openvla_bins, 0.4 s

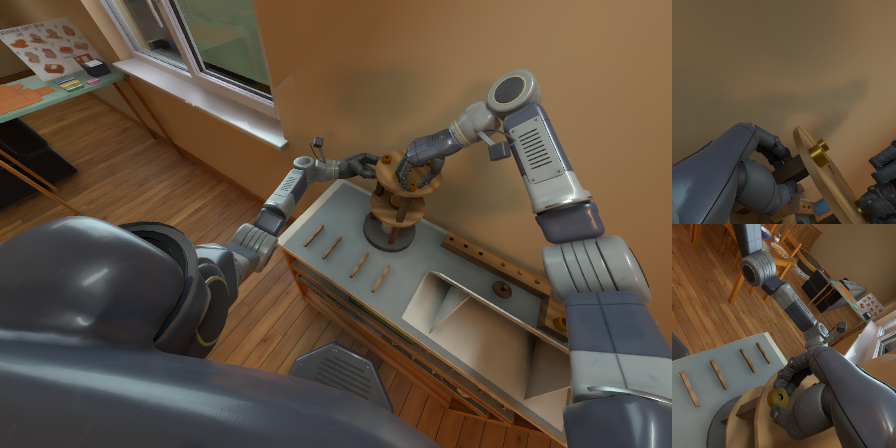R 194 -101 558, 0 57 82, -99 -12 8, 17, tips 15 32 123, 25 64 124, 6 64 125, -10 41 57, -21 41 52. L 138 -154 671, 82 47 -33, -58 67 -47, 14, tips 15 -32 124, 24 -61 125, 6 -61 125, -10 -43 56, -22 -42 51. Base. Head 23 55. Camera 725, 0 -57 -82

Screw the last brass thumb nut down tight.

128 130 130 128 132 134 5 128 128 128 128 128 128 128 128 128 127 129 128 128 129 127 128 128 128 128 128 128 0 129 128 129 128 128 128 128 128 128 128 128 128 128 128 128 128 128 128 128 128
